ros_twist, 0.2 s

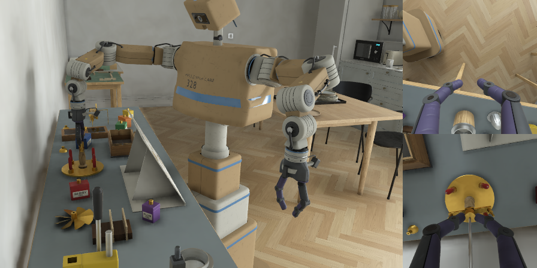R 466 -360 130, 0 1 -100, 64 77 1, 15, tips 0 -16 145, 0 16 146. L 368 582 156, 0 0 -100, 26 97 0, 27, tips 0 22 146, 0 -21 146. Base. Camera 1194 996 653, -70 -64 -31, -68 73 3

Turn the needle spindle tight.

right_twist: {linear: {x: -0.006, y: -0.002, z: 0.000}, angular: {x: -0.02, y: 0.01, z: -2.23}}
right_gripper: {position: 0.000}
right_thumb: {thumb_x: 0.000, thumb_y: 0.000, thumb_z: 0.000}
right_index: {index_x: 0.000, index_y: 0.000, index_z: 0.000}
left_twist: {linear: {x: 0.000, y: 0.000, z: 0.000}, angular: {x: 0.00, y: 0.00, z: 0.00}}
left_gripper: {position: 0.026}
left_thumb: {thumb_x: 0.000, thumb_y: 0.000, thumb_z: 0.000}
left_index: {index_x: 0.000, index_y: 0.000, index_z: 0.000}
cmd_vel: {linear: {x: 0.000, y: 0.000}, angular: {z: 0.00}}
